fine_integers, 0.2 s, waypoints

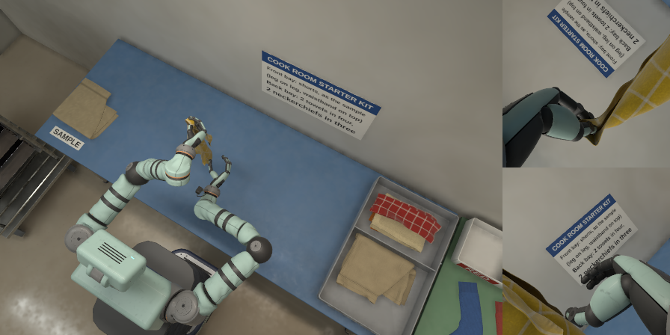R 574 -12 348, 68 73 0, 73 -68 0, 41, tips 13 13 104, 18 66 105, 4 66 105. L 582 60 611, 62 78 -9, -78 63 0, 0, tips 13 -38 104, 19 -42 106, 4 -35 104. Base. Camera 203 -425 1707, 28 19 -94, 51 -86 -2
57449,-1175,34752,-17393,-7641,-17344,4069,1299,1260,10427,1756,6577,10503,358,6600,10483,58226,6032,61099,-7324,15364,6770,0,1329,-3833,10388,1921,-4223,10557,376,-3544,10356,0,0,0

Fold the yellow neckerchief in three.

57999,-1119,34295,-17281,-7761,-17219,4103,1314,1229,10429,1752,6623,10491,381,6582,10461,58211,6020,61078,-7325,15349,6783,0,1834,-7085,8278,1431,-1699,9049,530,-2598,9729,0,21,1
